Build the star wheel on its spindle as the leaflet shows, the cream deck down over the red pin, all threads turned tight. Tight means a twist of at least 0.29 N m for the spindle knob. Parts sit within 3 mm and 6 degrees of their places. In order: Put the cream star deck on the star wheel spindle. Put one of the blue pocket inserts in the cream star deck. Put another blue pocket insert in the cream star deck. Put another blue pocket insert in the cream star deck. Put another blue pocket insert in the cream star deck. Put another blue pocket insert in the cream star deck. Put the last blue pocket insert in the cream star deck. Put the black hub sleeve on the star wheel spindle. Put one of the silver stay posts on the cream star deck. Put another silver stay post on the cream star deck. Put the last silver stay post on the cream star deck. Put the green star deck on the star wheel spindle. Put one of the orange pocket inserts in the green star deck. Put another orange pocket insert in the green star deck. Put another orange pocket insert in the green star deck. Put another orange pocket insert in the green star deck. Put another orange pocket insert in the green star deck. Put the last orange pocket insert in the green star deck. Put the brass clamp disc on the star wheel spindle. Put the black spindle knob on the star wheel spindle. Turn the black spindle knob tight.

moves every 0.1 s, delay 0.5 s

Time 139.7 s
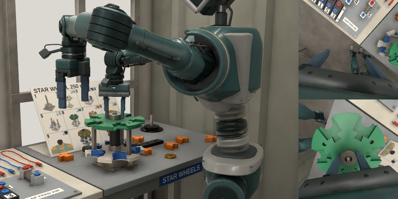C511 R467587617500600500400500508047e512530677 L445557534500600500536500593110e477503465

R500498500
hold
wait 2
R499500500500500500517
hold
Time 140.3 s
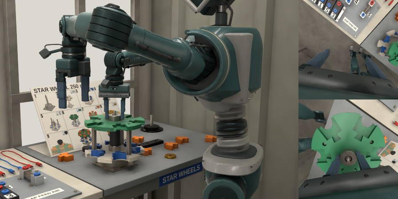C511 R467587617500600500400500508047e512530676 L445557533500600500536500593110e477503465

hold
R501501500
hold
hold
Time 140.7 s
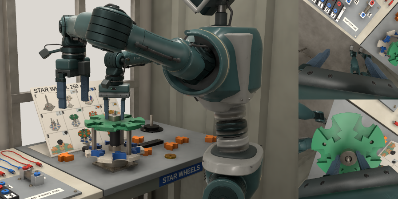C511 R467587617500600500400500508051e512530676 L445557533500600500536500593110e477503465

hold
hold
hold
hold
R500500501
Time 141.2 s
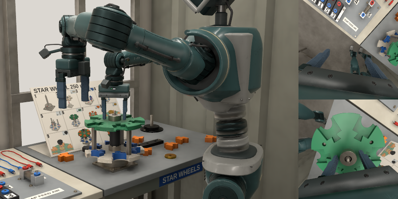C511 R467587617500600500400500508064e512530676 L445557533500600500536500593110e477503465

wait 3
R500497499
R501492500
R503484507500501500500
R505480517500501500495
R508482532500502500500
R512489545500502500500
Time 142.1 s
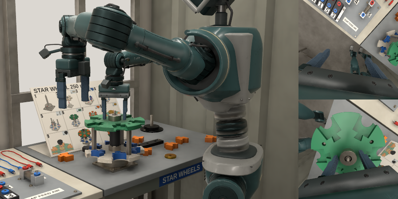C511 R467587617500600500400500508064e512530677 L445557533500600500536500593110e477503465

R515499555500502500500
R516507560500503500500
R516516559500503500500
R515522558500503500500
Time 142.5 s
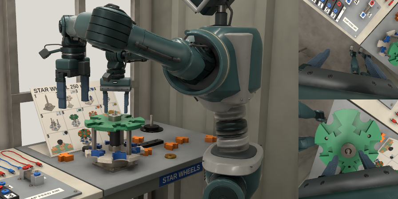C511 R468581622500600500400500509059e514528679 L445557533500600500536500593110e477503465

R514528555500502500500
R514533554501502499500
R514537553501503499500
R514537551500503500500e528506507
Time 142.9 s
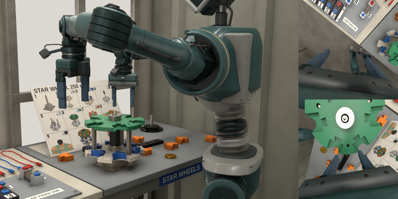C511 R475582648500600500401500513059e534528694 L445557534500600500536500593110e477503465

R513538550
R512538547500502500500
R511537540500502500500
R508532531
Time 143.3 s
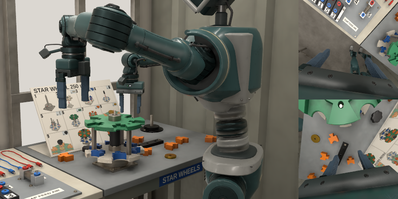C511 R481595671500600500401500517059e549533700 L445557533500600500536500593110e477503465

R505523518501501501500
R502514509
R501507503
hold
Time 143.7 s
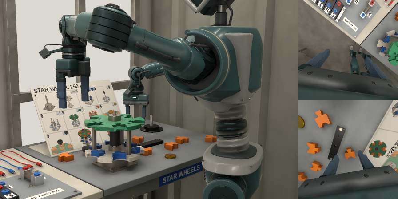C511 R487611690500600499402500520059e557536701 L445557534500600500536500593110e477503465

hold
hold
hold
R499505500
